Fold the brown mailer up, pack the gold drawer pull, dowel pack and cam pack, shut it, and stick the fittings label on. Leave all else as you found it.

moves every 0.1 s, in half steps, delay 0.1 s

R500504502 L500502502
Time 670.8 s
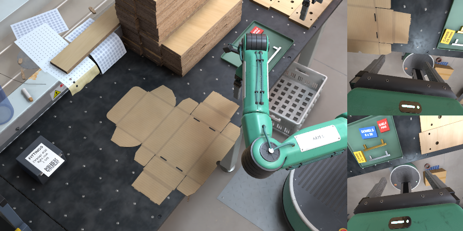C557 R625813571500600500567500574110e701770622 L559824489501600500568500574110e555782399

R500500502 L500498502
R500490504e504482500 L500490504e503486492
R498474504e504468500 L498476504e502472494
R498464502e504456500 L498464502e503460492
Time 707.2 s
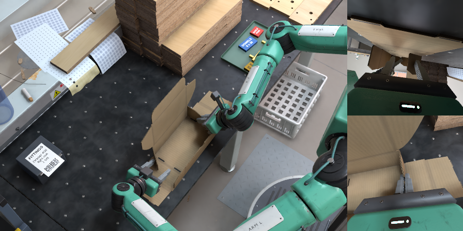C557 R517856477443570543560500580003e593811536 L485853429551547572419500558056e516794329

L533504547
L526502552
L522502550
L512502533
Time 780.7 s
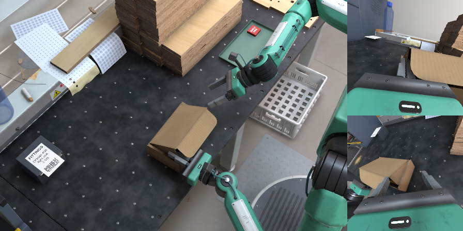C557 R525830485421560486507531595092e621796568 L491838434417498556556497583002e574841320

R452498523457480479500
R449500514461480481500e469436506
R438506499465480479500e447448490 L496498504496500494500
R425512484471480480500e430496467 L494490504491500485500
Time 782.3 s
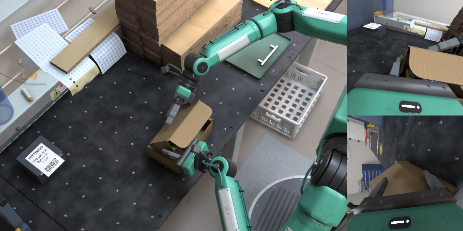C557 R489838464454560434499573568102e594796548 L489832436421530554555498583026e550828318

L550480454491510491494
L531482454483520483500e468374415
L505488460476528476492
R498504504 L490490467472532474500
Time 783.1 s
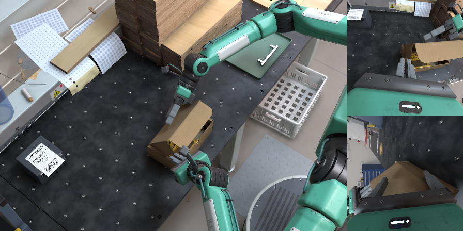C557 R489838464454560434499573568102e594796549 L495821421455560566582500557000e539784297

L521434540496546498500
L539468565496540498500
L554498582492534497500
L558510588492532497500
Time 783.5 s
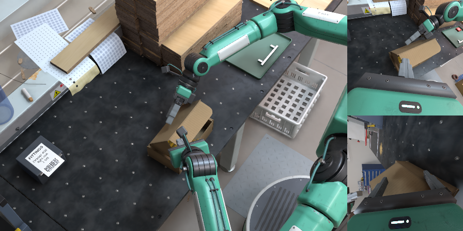C557 R489838464454560435499573568102e594796549 L501810430478564574596500529000e535781300

L558510586492532497500
L558512584490532497500
L549510572492526497500
L525506542496514498500
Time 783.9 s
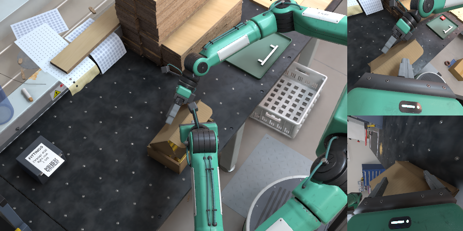C557 R489838464454560434499573568102e594796549 L514812448496569573600500505000e524797318

L507502513
hold
hold
L498524502
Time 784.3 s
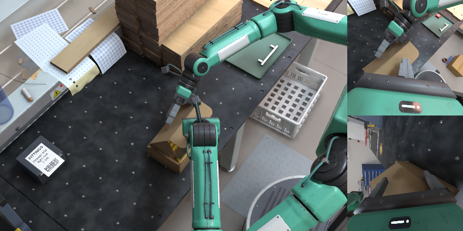C557 R489838464454560435499573568102e594796549 L516812450499569572600500501000e521800324

L496546502498498502500
R500502500500498502500 L496546502
R502502498502496502500 L496534504
L493528508
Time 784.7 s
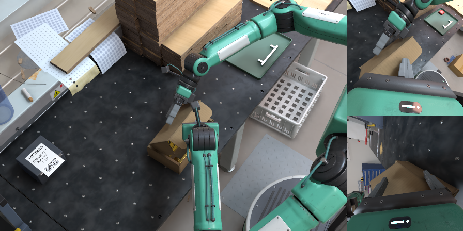C557 R489838464454560434497573568102e594796549 L515820450498570572600500502000e523802323

L491526507
R500504502 L489526509
R500504502500498502497 L487526511
R502504500502496504500 L489526511
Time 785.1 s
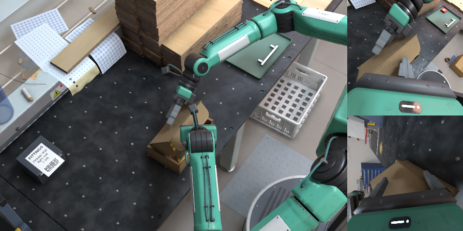C557 R490838463455560434496572569102e594796548 L513825452498570572600500502000e524804323

R502504500504494506496 L491526509
R504506500507490511500 L496526506
R508506501509488513496 L500526502
R508508501509488513500 L502526500
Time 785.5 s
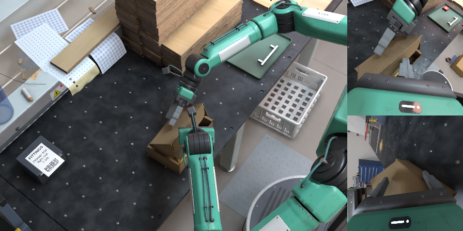C557 R490839463454560435487568572094e594797549 L513829452498569572600500502000e524806324

R508508501509486513496 L504524500
R508508501509486515500 L504524500
R508508501509486515497 L504526500
R508510503511486515500 L506526498
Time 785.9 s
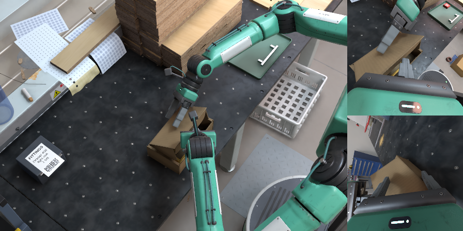C557 R492840463454560435473561575088e596798549 L514833451498569572600500502000e526807322

R510510501511484515496 L506524498
R510510503511484515500e496498498 L508522499
R510512501511484515497e496498498 L508520499
R508514503513484517500 L510518497
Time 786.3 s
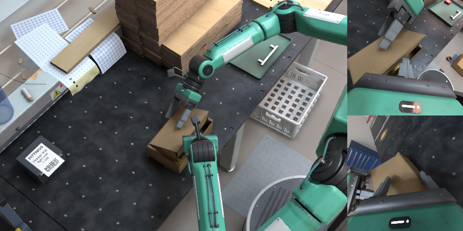C557 R494841463454560434458550575082e597799550 L516838450498570572600500502000e528808321

R508516503515482517496 L508514497
R508518505515482517500 L506508498
R510520505517480519497 L504504500
R510522507518478521500 L504502500
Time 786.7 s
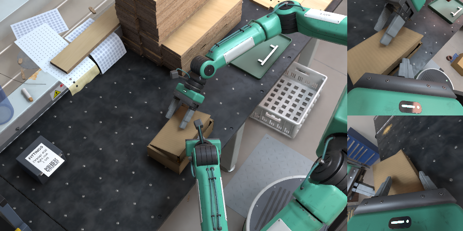C557 R495842464454559434443537573075e598800551 L518841448498570571600500502000e529808319

R508524507518480521500 L504496496
R506530504513486515500 L504484468
R502528502 L505472436
R500518502 L508468418
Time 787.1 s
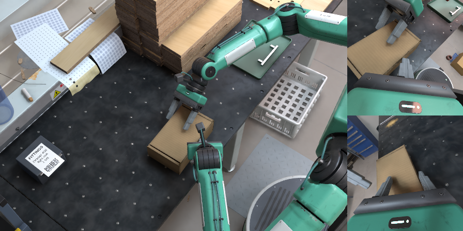C557 R497846464455560433430523568075e600802551 L519839443498570572600500503000e531805315

L512470425
L507482456
hold
hold
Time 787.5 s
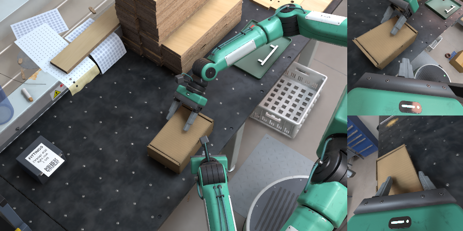C557 R497846464455559433430523568075e600803550 L521834429498570572600500503000e536788301

hold
R510476527506500500506e499466518 L464492475
R521444546510496499479e507444537 L428482449
R521440546518490499500e498434532 L412476439500500502500
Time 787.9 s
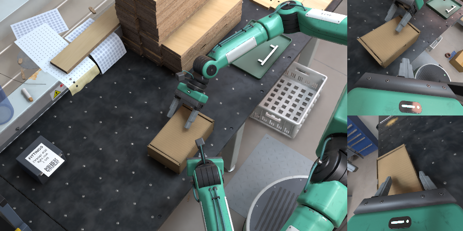C557 R498842467455561435430521568082e601801552 L516833426498570572600500503000e537785299

R517462535526486498460e487438517 L412480443498500504510
R512478529530484498473 L403484457493500512507
R512488525530484498464 L398492470487500519509
R510492523530484498500 L403498489482498527500
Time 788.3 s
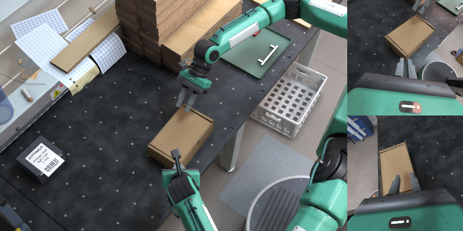C557 R502834474462573443423509563018e600788558 L496828414494572569600507502005e539775295

R510492521528484498500 L408502503480496531505
R507494515518490497500 L411506509480496533500
L413506512480498533506
R500502504500500500500 L415506512478498532500
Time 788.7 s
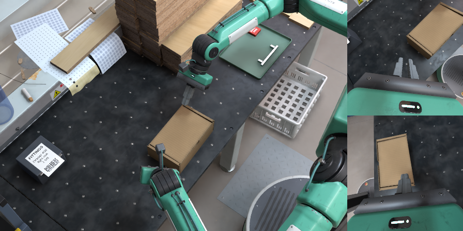C557 R504832477468582453418500557000e598780558 L476829414476577559596529501021e534782301

L415508512478496532505
L415508512480496533500e475522534
L415506512480498533505
L413506510479498535500
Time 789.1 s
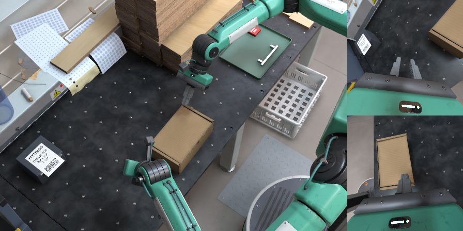C557 R504832477468582453418500557000e598780558 L457830415457577546586550497031e527790310

L413508510479498535505
L415506512480498533500
L415506512480496533506
L415506512477496534500
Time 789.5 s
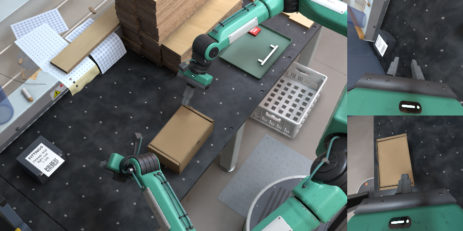C557 R504832477468582453418500557000e598780558 L439831417438571535572568488042e522795319

L415508512477498534505
L415506512479498535500
L415506510480498533505
L417508510480498533500
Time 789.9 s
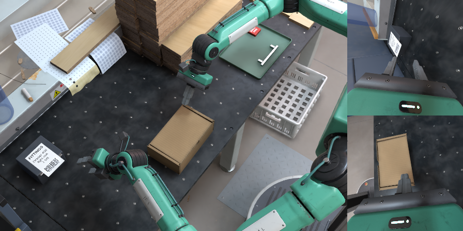C557 R504832477468582453418500557000e598780558 L420832418422558523554581478052e517800330

L423506512482498531500
L451506510488500521500
hold
R500502502
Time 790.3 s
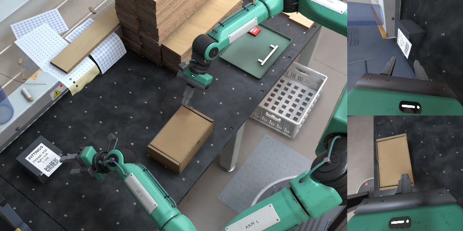C557 R504832477468582453418500557000e598780558 L406833420412545517539587469052e515804341

hold
L496504504
L479510508498498500500
L463516511
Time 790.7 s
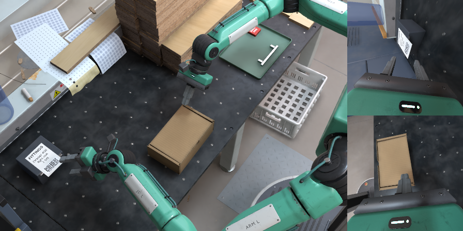C557 R504832477467582453418500557000e598780558 L406833419412545517539587469052e515804341

L455520513
L453522511500498500500
L455522511
L459522511
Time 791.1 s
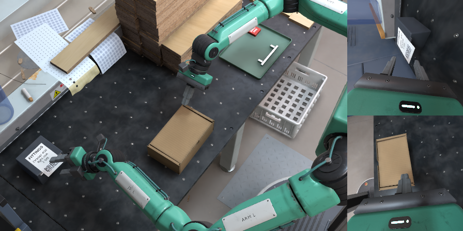C557 R504832477468582453418500557000e598780558 L397836421412545515539587469052e512805349

L475516506
hold
hold
L500500502500500498460
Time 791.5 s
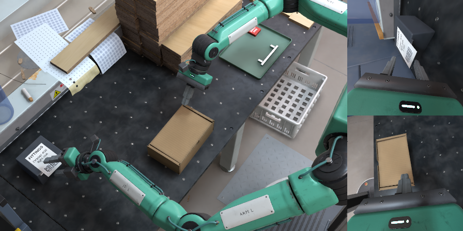C557 R504832477468582453418500557000e598780558 L392839422412545515539587469052e511805355

L500502504500500498460
L500502504500500500460
L500502504498500500473
L500502502
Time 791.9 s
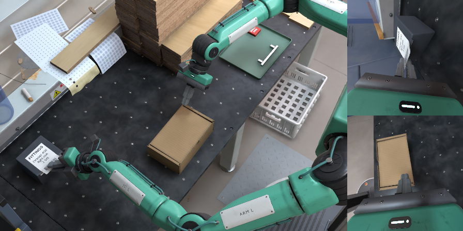C557 R504832477468582453418500557000e598780558 L392839422412545515539587469000e510805355

L500502502500500500500
L500498502
L502478500
L504456498
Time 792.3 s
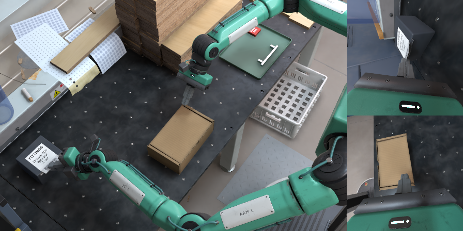C557 R504832477468582453418500557000e598780558 L392838422412546515540587469000e510805355

L510446495
L517446489
L521450486
L523454482
